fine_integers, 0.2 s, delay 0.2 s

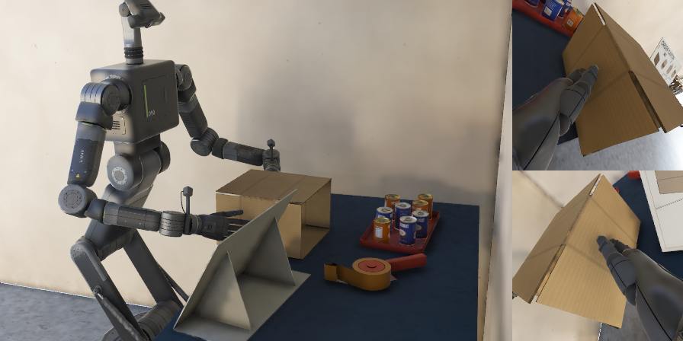R 379 -121 867, -18 95 -24, 97 14 -18, 30, tips 55 104 75, 27 144 97, 5 154 102, -18 145 97, -40 121 88. L 388 174 864, -21 -95 -24, -97 17 18, 27, tips 55 -104 74, 27 -143 97, 4 -148 108, -18 -145 97, -40 -121 88. Base. Camera 1248 -1708 1592, -41 86 -30, 91 42 -4
37893,-12126,86690,-13415,-13368,-8343,2994,5549,10372,7486,2705,14366,9694,457,15368,10188,-1790,14511,9719,-3950,12088,8790,38769,17388,86424,13162,-13640,8180,2715,5526,-10365,7444,2702,-14334,9715,427,-14826,10822,-1782,-14514,9748,-3963,-12093,8784,0,0,0

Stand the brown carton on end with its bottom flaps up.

36219,-10683,87631,-13477,-13245,-8257,3018,5618,10335,7438,2717,14478,9517,454,15363,10194,-1791,14460,9787,-4005,12295,8502,36996,15693,87532,12965,-13679,7773,2816,5478,-10392,7445,2667,-14292,9754,427,-15322,10212,-1778,-14511,9754,-3963,-11997,8780,1,4,0
